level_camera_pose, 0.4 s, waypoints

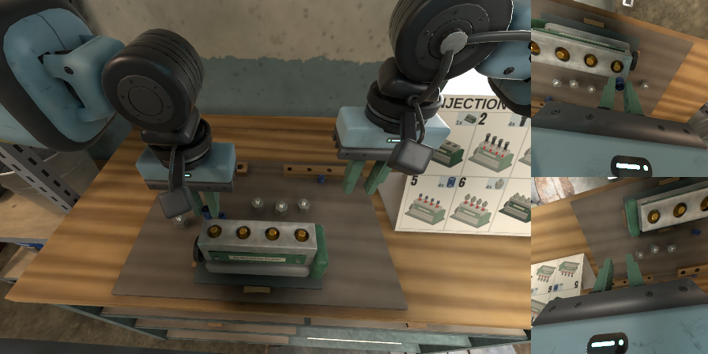R 146 260 217, 0 100 0, -100 0 4, 23. L -96 299 201, 0 100 0, -100 0 5, 16. Base. Head 3 48. Camera 470, 0 74 67, 100 0 0
R536565304500600500400500504023 L476575300500600500400500505016 B500500500 E500500

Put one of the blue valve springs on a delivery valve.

L478576296501600500400501505000
